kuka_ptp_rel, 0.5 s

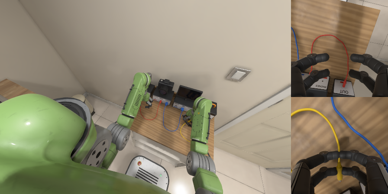R joints -7 5 32 71 127 138 85, 525 -143 21, 0 0 -100, 65 76 0, 0, tips 18 -6 130, 18 6 130, -18 10 128, -18 -11 128. L joints 3 -28 88 55 118 151 35, 459 216 129, 0 0 -100, -18 98 0, 40, tips 19 28 131, 18 -28 131, -18 -28 131, -18 28 131. Torso joints 747. Base. Camera 102 31 747, 56 26 -79, 42 -91 0

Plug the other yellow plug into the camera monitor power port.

R: PTP_REL {A1 -0.61, A2 0.72, A3 2.49, A4 -3.86, A5 1.09, A6 -1.29, A7 -21.91}
R: SET_thumb({thumb_x 0.0, thumb_y 1.3, thumb_z -1.3})
R: SET_index({index_x 0.0, index_y -0.4, index_z -1.3})
R: SET_ring({ring_x 0.0, ring_y 1.0, ring_z 0.1})
L: GRIP(40.4)
